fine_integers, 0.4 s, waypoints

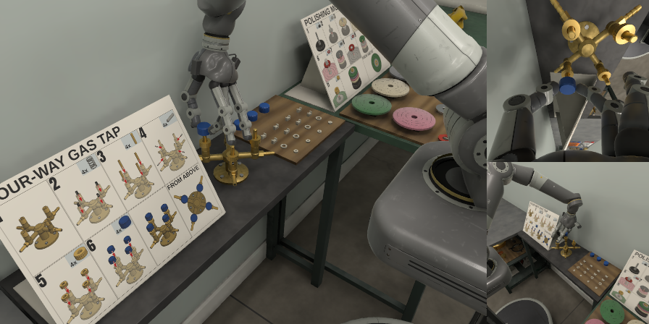R 632 21 161, -2 30 -95, -100 -1 2, 30, tips 0 -28 176, 30 105 171, 0 25 178, -30 104 171. Base. Camera 8 666 727, 49 -62 -61, -79 -62 0
63217,2141,16084,-20763,20573,3422,2972,0,-2809,17587,3034,10498,17130,0,2493,17764,-3034,10414,17140,0,0,0

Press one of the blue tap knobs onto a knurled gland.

63163,2096,15698,-20762,20572,3418,1484,0,-2395,17465,3034,10434,17151,0,1976,17658,-3034,10424,17131,0,3,1
